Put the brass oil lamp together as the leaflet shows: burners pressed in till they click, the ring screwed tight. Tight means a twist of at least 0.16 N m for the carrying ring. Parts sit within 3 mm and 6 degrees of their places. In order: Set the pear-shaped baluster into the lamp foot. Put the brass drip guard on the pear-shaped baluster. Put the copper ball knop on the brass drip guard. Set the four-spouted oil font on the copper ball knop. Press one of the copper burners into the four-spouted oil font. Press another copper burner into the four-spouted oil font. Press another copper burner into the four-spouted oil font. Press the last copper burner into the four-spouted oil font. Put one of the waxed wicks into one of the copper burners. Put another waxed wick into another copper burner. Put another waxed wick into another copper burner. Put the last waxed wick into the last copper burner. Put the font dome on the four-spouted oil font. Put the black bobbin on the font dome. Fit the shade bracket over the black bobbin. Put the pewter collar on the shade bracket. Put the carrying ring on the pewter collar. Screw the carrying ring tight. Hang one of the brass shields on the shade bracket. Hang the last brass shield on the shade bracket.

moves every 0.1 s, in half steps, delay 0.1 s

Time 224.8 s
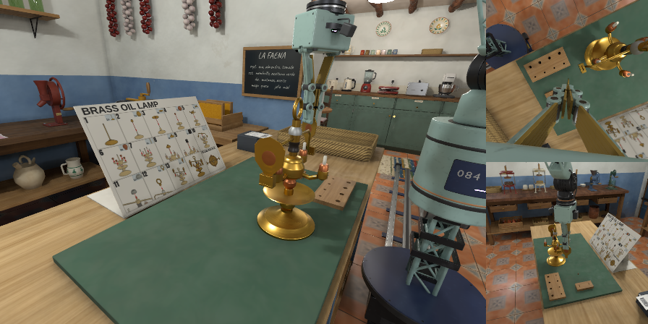C520 R545524414499600501411500453001e624354435

R490454438498444498500
R490462442498446500500
R493472451498454500500
R494496469496470499500
R498516488
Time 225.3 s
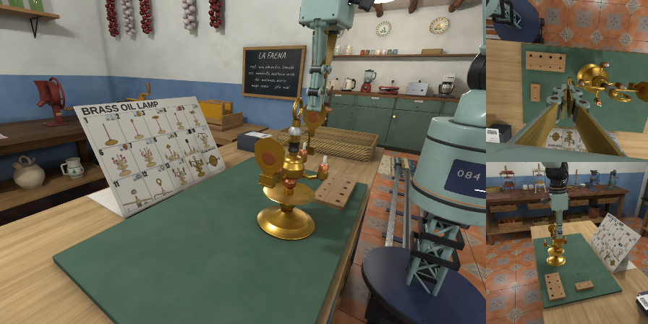C520 R543515400500600501443501418001e628353429

R498520498
R500512500498500502500
hold
hold
hold
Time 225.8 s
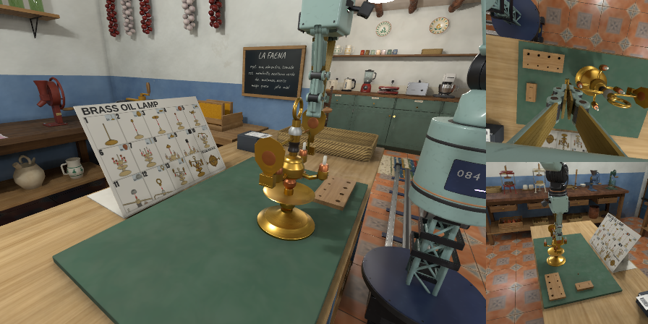C520 R543518399500600500445500416001e626355428

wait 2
R500504500
R500508502
R500512502
R500510500
R500510500
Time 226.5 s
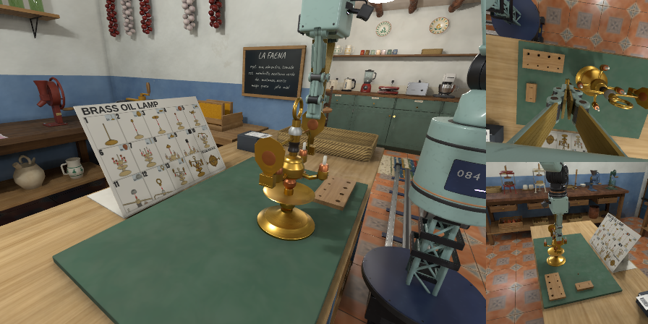C520 R543519399500600500445500416001e625355428

R500510500
R500512500
R500512500
R500510500
R500510500
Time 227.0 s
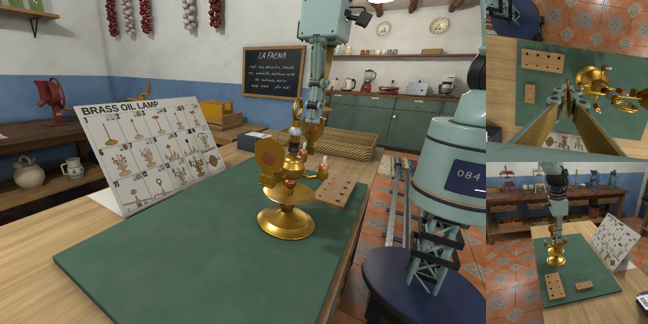C520 R543523399500600500445500416001e623356427

R500510500
R500508500
R500504500
hold
hold
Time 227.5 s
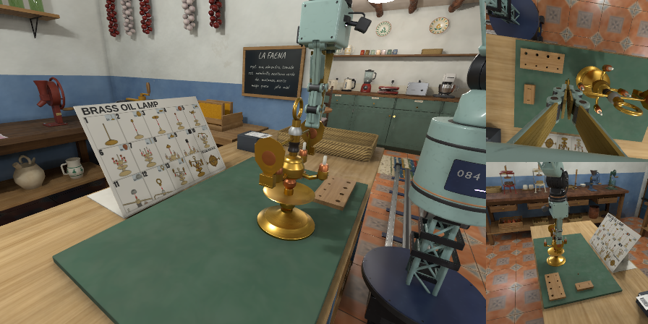C520 R543525399500600500445500416001e622357427

hold
R500500500500500500514
R500500500500500500506
hold
hold
hold
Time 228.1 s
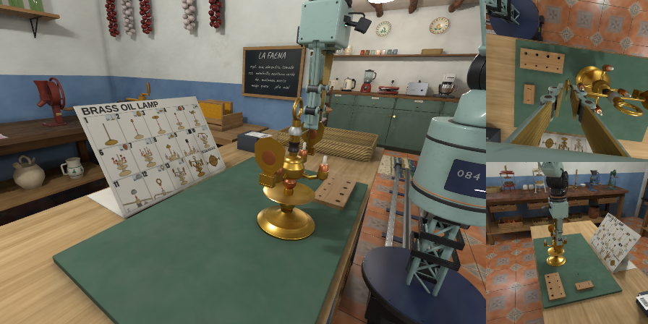C520 R543525399500600500445500416020e622357427

hold
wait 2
R500488500
R500472500
R500448500
R500428502500500500507
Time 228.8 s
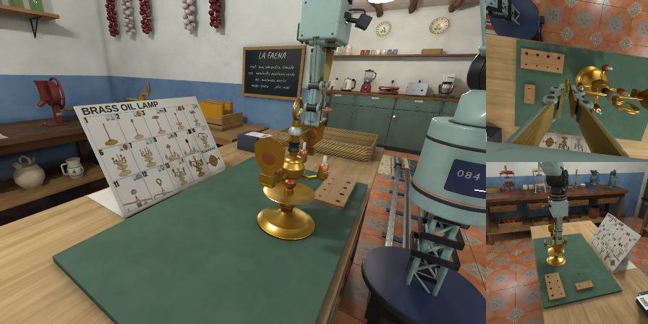C520 R543522399500600500445500416012e624356428

R509412511
R519408525500500498523
R530420545
R538440560500500498523
R543460567
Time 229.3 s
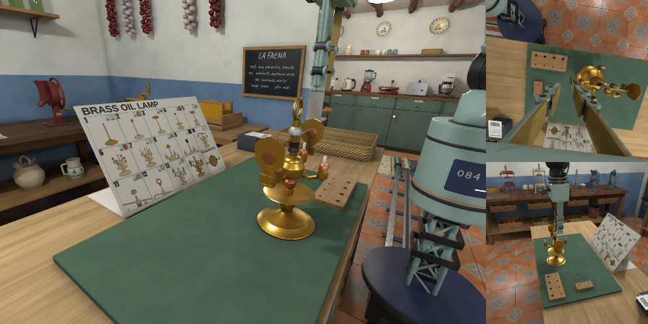C520 R546501404499600499445499416035e638347434

R545474567503500496521
R542482564
R537486558503500496509
R529490542
R515494524
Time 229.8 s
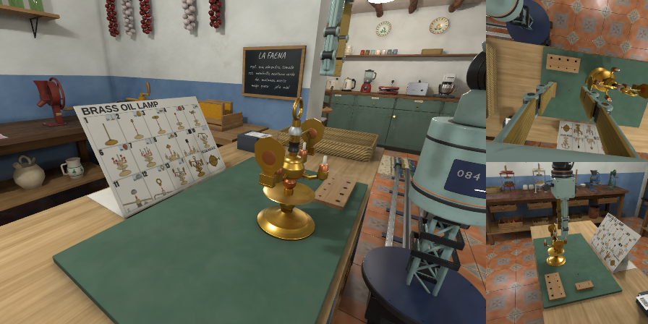C520 R557493421499600499445499416070e651340444

R507498511
hold
hold
hold
hold
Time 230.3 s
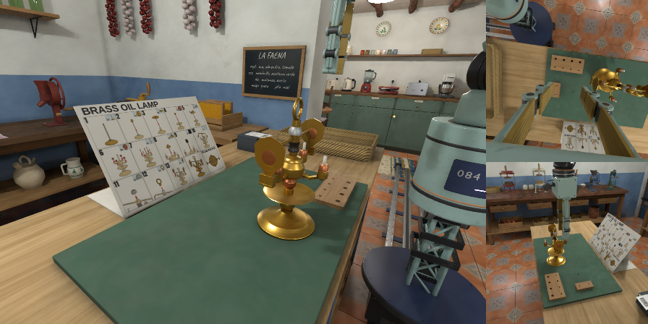C520 R559492424500600500445500416070e653339445

hold
hold
hold
hold
hold
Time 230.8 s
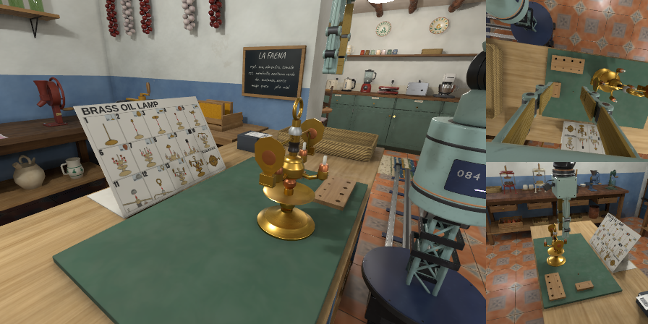C520 R559492424500600500445500416070e653339445

hold
hold
hold
hold
hold
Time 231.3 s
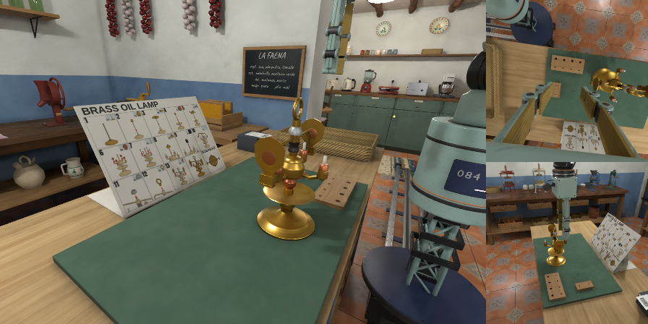C520 R559492424500600500445500416070e653339445

done
